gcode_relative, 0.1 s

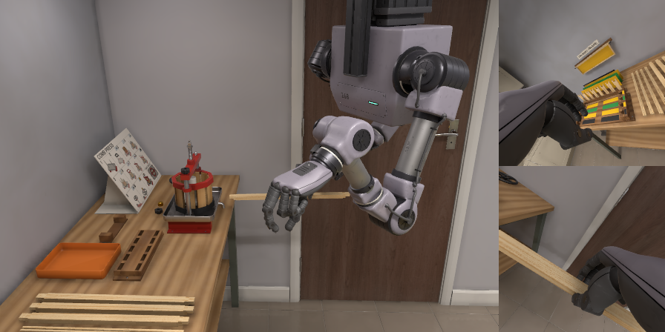R 7 -350 102, 7 -4 -100, -48 -88 0, 19, tips 15 30 124, 22 64 125, 5 64 125, -12 43 56, -28 40 51. L 508 288 410, 29 6 -95, -96 0 -29, 22, tips 15 -28 124, 22 -66 126, 5 -65 125, -11 -40 66, -27 -37 60. Base. Camera 876 922 815, -40 -84 -36, -90 44 -3

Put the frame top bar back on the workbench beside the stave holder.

T1 G91 G1 X-0.3 Y-0.9 Z11.6 A0.9 B0.7 C-0.5 S4.4
